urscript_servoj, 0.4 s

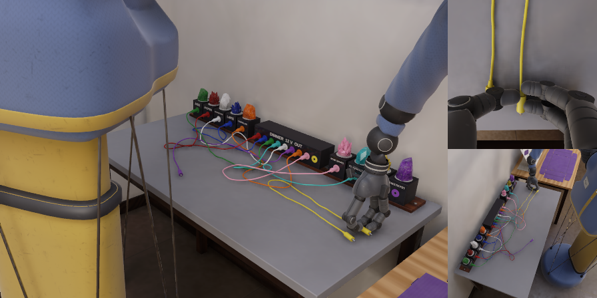R joints 66 89 -121 108 -39 -12 141, 311 -663 9, -7 5 -100, 78 -62 -8, 2, tips 0 -14 158, 15 7 160, -15 13 159. Torso joints 919. Base. Camera -837 -649 723, 86 30 -41, 34 -94 2
servoj([1.1531, 1.5499, -2.1176, 1.8825, -0.6890, -0.2064, 2.4592])
rq_move(252)
set_thumb([0.000, -0.014, 0.158])
set_index([0.015, 0.007, 0.160])
set_middle([-0.015, 0.013, 0.159])
set_torso([0.919])
set_base([0.000, 0.000, 0.0000])

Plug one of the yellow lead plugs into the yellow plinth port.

servoj([1.1921, 1.6355, -2.0214, 1.9789, -0.8123, -0.2556, 2.2045])
rq_move(255)
set_thumb([0.000, 0.007, 0.144])
set_index([0.015, -0.012, 0.148])
set_middle([-0.015, -0.006, 0.148])
set_base([0.000, 0.000, 0.0004])
